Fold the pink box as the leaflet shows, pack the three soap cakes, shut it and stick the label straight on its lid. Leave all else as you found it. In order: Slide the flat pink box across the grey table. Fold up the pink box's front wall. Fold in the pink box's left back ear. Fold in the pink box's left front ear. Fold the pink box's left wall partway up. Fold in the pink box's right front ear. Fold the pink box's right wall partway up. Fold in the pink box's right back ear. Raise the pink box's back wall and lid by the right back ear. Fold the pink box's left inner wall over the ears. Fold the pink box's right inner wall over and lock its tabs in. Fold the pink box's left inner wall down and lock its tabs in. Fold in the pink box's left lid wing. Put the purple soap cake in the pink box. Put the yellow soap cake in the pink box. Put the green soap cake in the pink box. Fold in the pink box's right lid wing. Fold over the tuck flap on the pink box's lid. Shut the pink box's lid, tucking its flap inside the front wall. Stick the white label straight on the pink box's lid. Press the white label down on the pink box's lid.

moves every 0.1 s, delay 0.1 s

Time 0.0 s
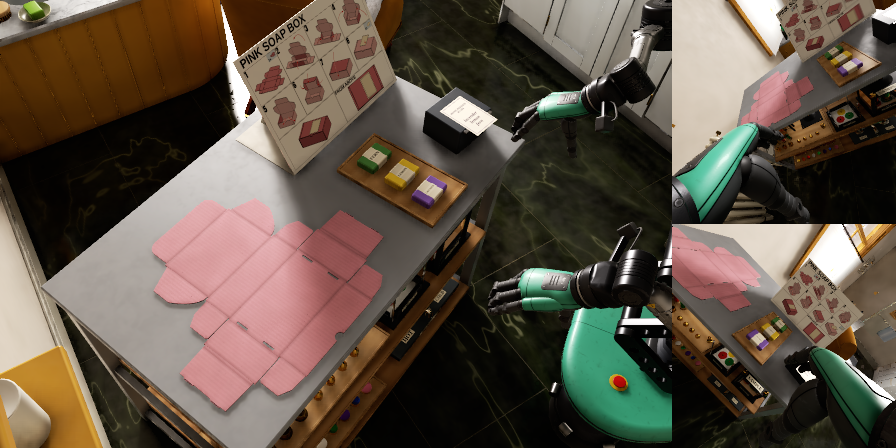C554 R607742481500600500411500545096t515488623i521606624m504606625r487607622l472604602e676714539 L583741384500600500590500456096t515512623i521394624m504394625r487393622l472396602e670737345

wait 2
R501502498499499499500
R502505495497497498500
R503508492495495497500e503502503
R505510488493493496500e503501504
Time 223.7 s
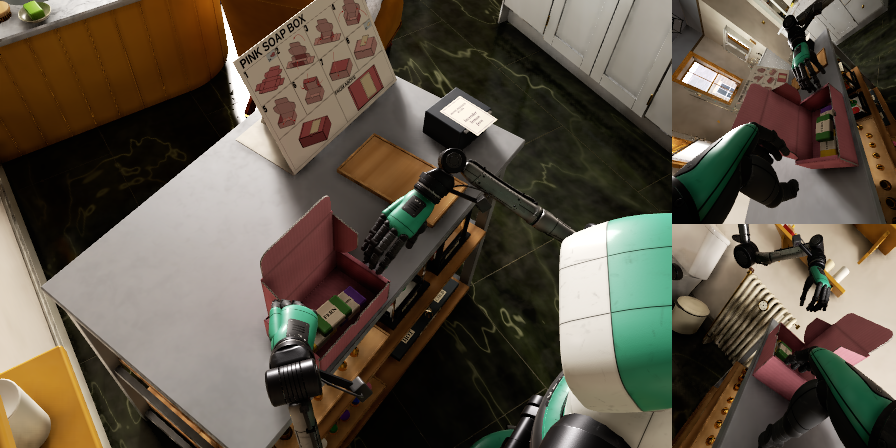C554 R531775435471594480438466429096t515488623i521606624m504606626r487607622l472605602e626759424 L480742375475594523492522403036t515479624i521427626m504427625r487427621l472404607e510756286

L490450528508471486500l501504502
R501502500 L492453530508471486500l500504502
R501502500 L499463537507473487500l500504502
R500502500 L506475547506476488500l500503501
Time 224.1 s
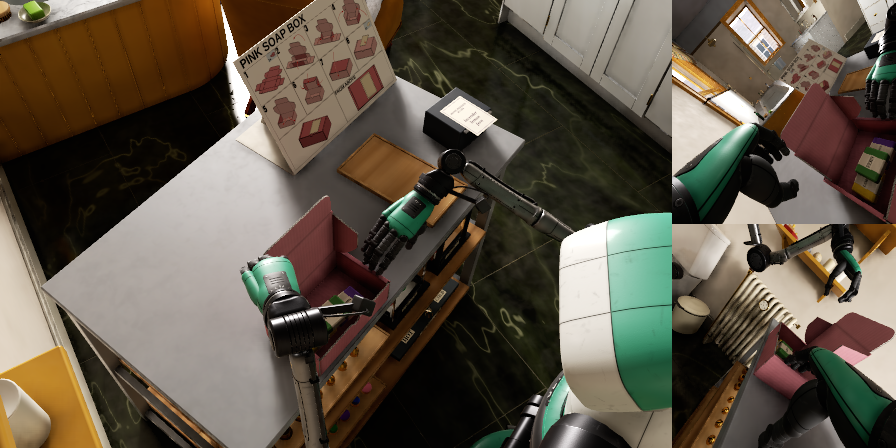C554 R531776435471594480438466429096t515488623i521606624m504606625r487607622l472605602e627759424 L477722388486596525538529412036t515479624i521427626m504427625r487427621l472408608e505746306

R500503500 L513487556506479490500l500502500e498476538
R500504500 L517496560505481491500l500503500e493469527
R500505500m501500500 L516503556505483492500l500505500e493469521
R500506499 L514507547505486494500l500503500e496473518
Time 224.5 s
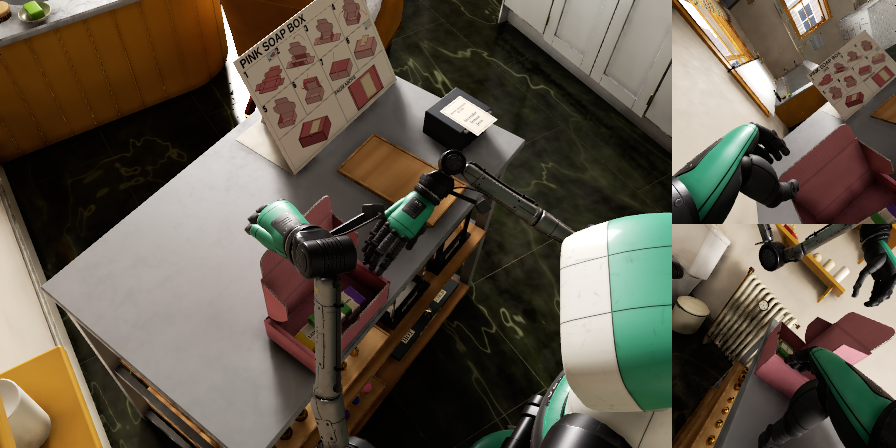C554 R531776435470593480439465429096t515488623i521607624m504607625r487607622l472605602e627759424 L482716408492596528564527428036t515479624i521427626m504427625r487426621l472412609e504737317

R500507499 L509512530503492496500l500504500e497485509
R500508499i499498501m501497501 L504513514501497498500l500505500e498495501
L500510504501499499500l500506500
Ri499496501m501495501 Ll500505500
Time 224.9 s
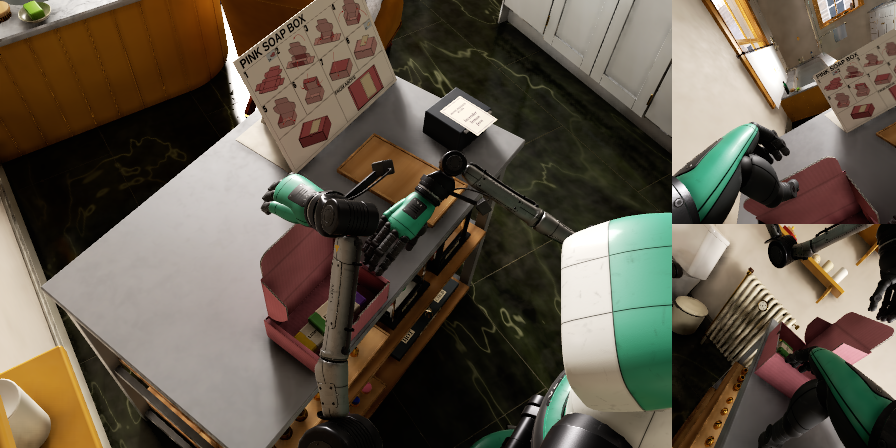C554 R531777435469593479439464430096t515488623i521609623m504610624r487607622l472605602e627760423 L486720422494595531575525439036t515479624i521427626m504427625r487426621l472418609e502730322

Ri500496501m501494502 L499502500500500500500l500505500
Ri500496501
Rm501494502
Rm501494502
Rm501493502 L499501501
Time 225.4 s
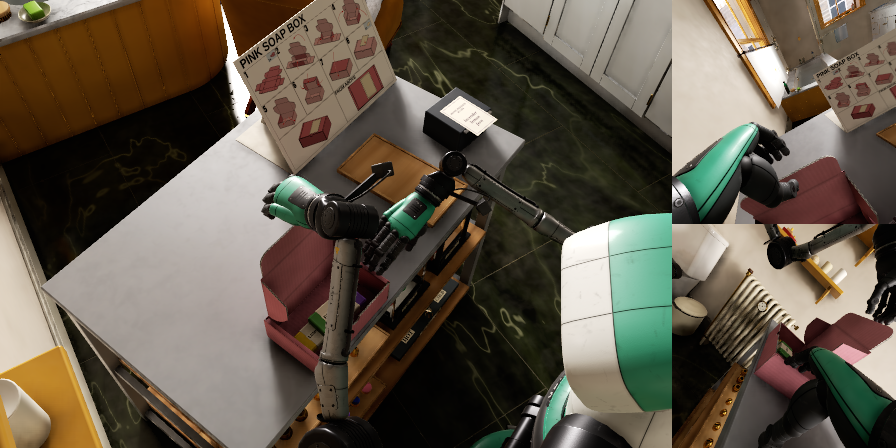C554 R531777435469592479439463430096t515488623i520604625m504608625r487607622l472605602e627760423 L486721423494595532575525439036t515479624i521427626m504427625r487426621l472425609e502730322

hold
Ri501500500m501493502
Ri501501500m501492502 L499500501
hold
Ri501501500
Rm501491502
Ri501500500
Rm501490502
hold
Ri501501500
R500509499m501489502
R500511499
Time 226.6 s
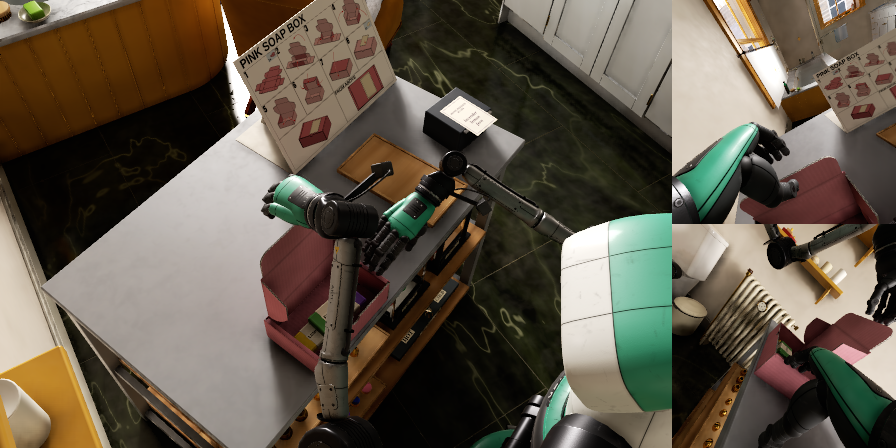C554 R531777435468592479439463430096t515488623i521606624m504608625r487607622l472605602e627760423 L486721423494595532575525439036t515479624i521427626m504427625r487426621l472425609e503730322

R500512499m501488502
hold
R499512498m501486502
R499512498
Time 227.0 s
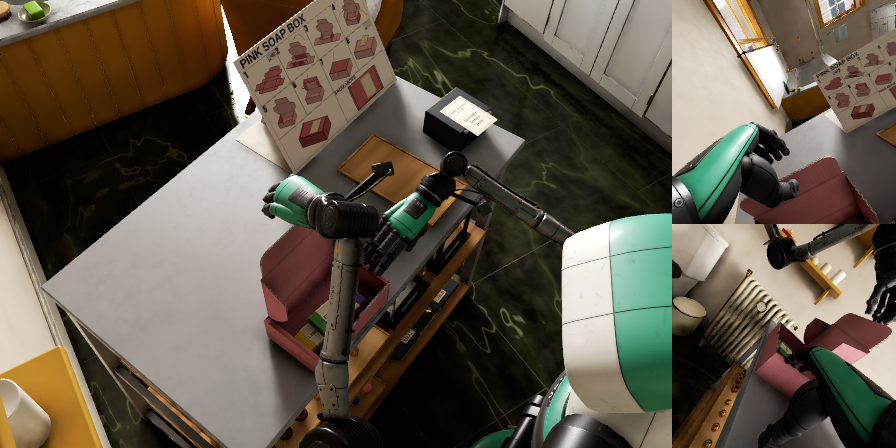C554 R531777435467592478439462430096t515488623i521607624m504610624r487607622l472605602e627760423 L486721423494595532575525439036t515479624i521427626m504427625r487426621l472425609e503730322

Rm501485502
Ri500498501m501484503
Rm501483503
hold
Ri501498501m501482503
R499513499
Ri501497501m502481503
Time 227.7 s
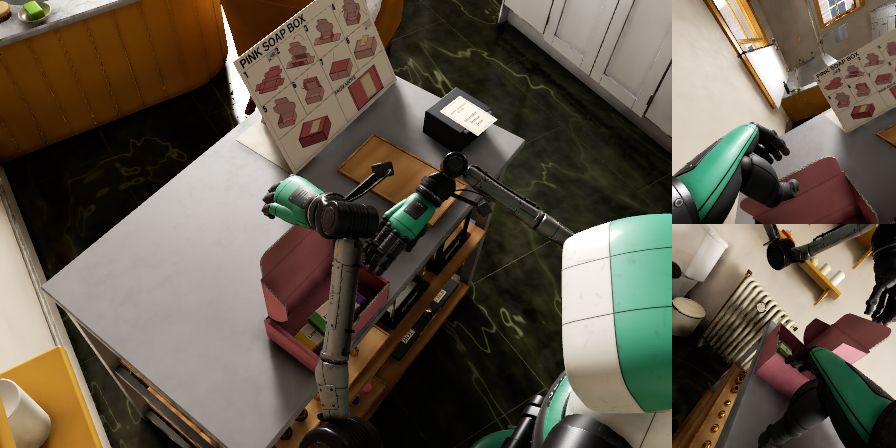C554 R531777435467592478440461430096t515488623i521607624m504609624r487607622l472605602e627760423 L486721423494595532575525439036t515479624i521427626m504427625r487426621l472425609e503730322

hold
Rm502480503
Rm501479503
hold
Rm501478503
hold
Ri501497501m501477503
hold
Ri501497501
Rm501476503
hold
Ri500497501m501476503
hold
Rm501475503
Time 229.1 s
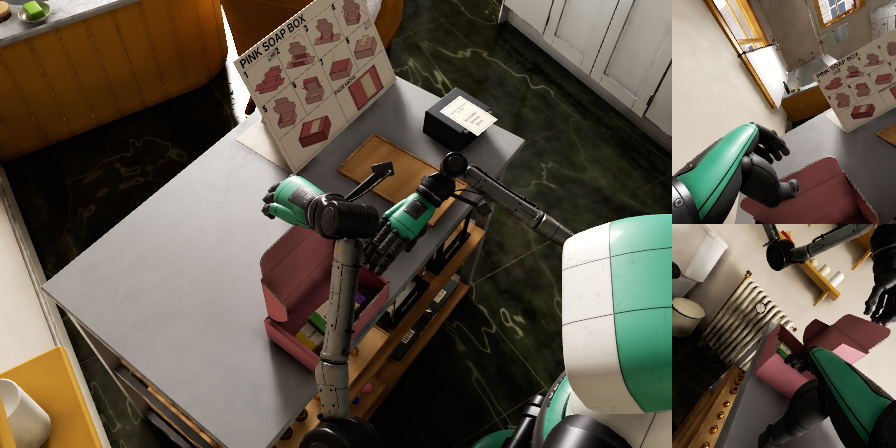C554 R531777435466591477440461430096t515488623i521605624m504608625r487607622l472605602e627760423 L486720422494595532575525439036t515479624i521427626m504427625r487426621l472425609e503730322

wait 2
Ri501496501m501475503
Rm501474502
Ri500495501
Ri500495501
Ri500494502
Ri500492502m501474502
Ri500491502
hold
Ri500491502
Ri500491502
Ri500490502
R500514500
hold
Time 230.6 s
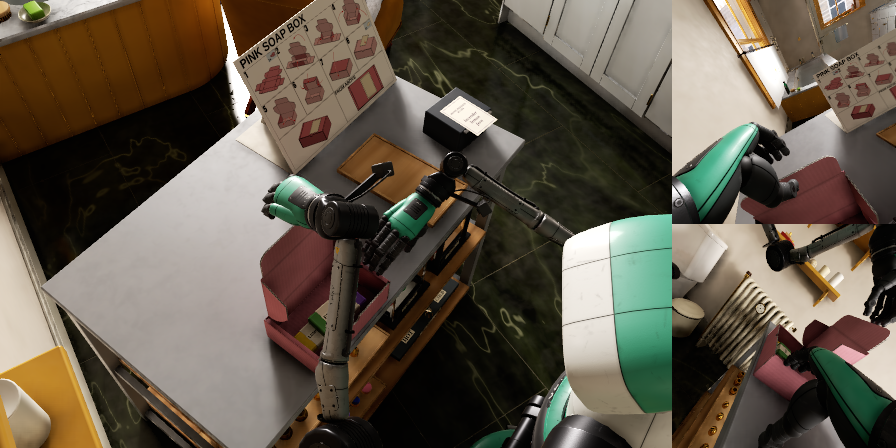C554 R531777435466591477440460430096t515488623i521602625m504606626r487607622l472605602e627760423 L486720422494595532575525439036t515479624i521427626m504427625r487426621l472425609e503730322

Rm502477501
R501515501i500491502
hold
R501514501m502478501
hold
Rm502479501
hold
hold
Rm502480500
hold
hold
Rm502481501
Ri500489502
Rm502482501
Ri500490502
hold
Rm502483502
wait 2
Ri500489503m502484502
hold
